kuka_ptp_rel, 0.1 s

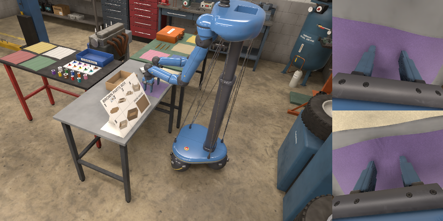R joints -30 23 72 0 -94 -60, 508 31 13, 0 0 -100, -100 0 0, 49. L joints -5 12 88 0 -99 -85, 507 178 13, 0 0 -100, 100 0 0, 50. Torso joints 755. Base. Camera -237 1626 1093, 28 -73 -62, -91 -40 6

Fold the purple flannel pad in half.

R: PTP_REL {A1 0.08, A2 0.03, A3 -0.16, A4 0.04, A5 0.12, A6 -0.09}
R: GRIP(44.3)
L: PTP_REL {A1 -0.01, A2 0.05, A3 -0.19, A4 -0.02, A5 0.09, A6 0.01}
L: GRIP(43.6)
